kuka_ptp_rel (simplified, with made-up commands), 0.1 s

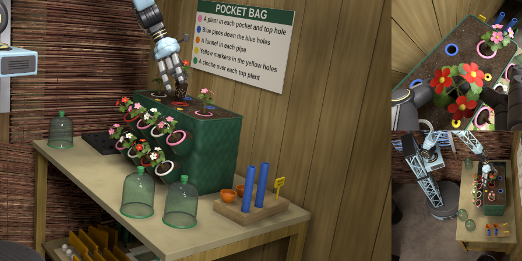R joints 38 29 5 118 99 -25 24, 572 -469 375, 15 -55 -82, -96 -26 0, 7, tips 0 -18 157, 30 106 171, 0 12 160, -30 95 177. Torso joints 610. Camera -953 -1412 682, 84 47 -27, 52 -85 11

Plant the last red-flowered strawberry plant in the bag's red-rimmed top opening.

PTP_REL {A1 -0.01, A2 0.00, A3 -0.04, A4 0.03, A5 -0.09, A6 0.02, A7 0.08}
GRIP(0.0)
